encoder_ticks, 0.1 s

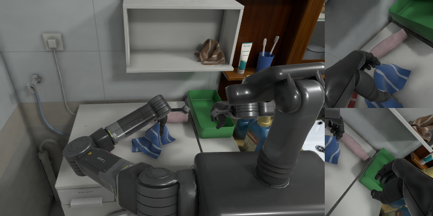R joints 96 33 -92 122 45 -80 83, 470 -39 163, 20 4 -98, 96 19 20, 26, tips 15 27 125, 21 67 126, 4 67 125, -12 68 122, -28 70 109. L joints 65 45 -63 110 41 -79 56, 534 184 95, 7 -1 -100, -100 3 -7, 75, tips 15 -1 124, 21 -92 125, 4 -92 125, -13 -92 122, -28 -94 108. Torso joints 293. Base. Camera -301 249 786, 81 -7 -58, -6 -100 3
3142,2421,1003,3434,2557,1138,2993,26,15,27,125,21,67,126,4,67,125,-12,68,122,-28,70,109,2792,2566,1334,3298,2513,1151,2683,75,15,-1,124,21,-92,125,4,-92,125,-13,-92,122,-28,-94,108,293,0,0,2048

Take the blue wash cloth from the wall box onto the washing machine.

3142,2421,1003,3435,2557,1138,2994,26,15,26,124,21,68,126,4,68,125,-12,68,122,-27,69,109,2779,2534,1321,3268,2472,1157,2704,75,15,-1,124,21,-93,125,4,-91,125,-13,-92,121,-28,-94,108,293,0,0,2048
